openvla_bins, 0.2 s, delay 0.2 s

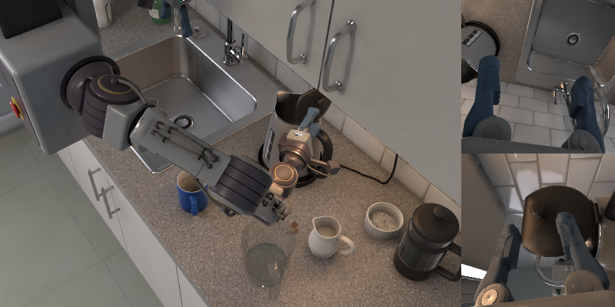R 187 -72 1202, 46 -73 51, 21 65 73, 36. L -121 -293 1189, 0 65 76, -61 -61 51, 72. Base. Camera 1152, 0 -65 -76

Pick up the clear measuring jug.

128 128 128 128 128 128 128 128 128 128 128 128 128 255 113 94 141
